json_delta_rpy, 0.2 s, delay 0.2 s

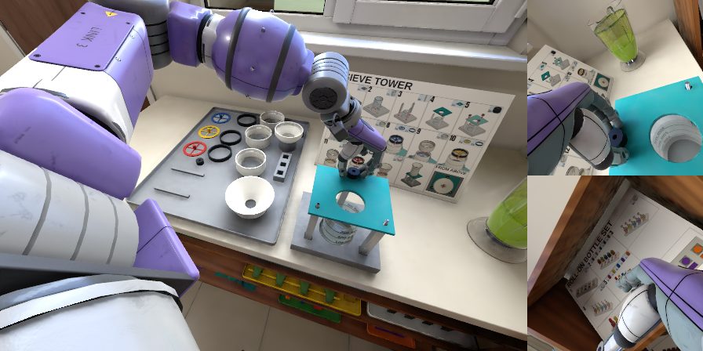R 264 -315 94, 98 21 0, 21 -98 0, 96, tips 15 -12 123, 21 106 124, 4 106 125, -13 107 122. L 517 183 165, -1 0 -100, -83 56 1, 28, tips 15 -25 124, 24 -68 125, 7 -68 125, -10 -41 65. Base. Head 50 46. Camera 149 61 499, 45 53 -72, 76 -65 0

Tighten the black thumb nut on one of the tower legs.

{"left": {"position": {"x": 0.5, "y": -0.9, "z": 0.1}, "rotation": {"roll": -0.3, "pitch": -0.1, "yaw": 21.2}}}
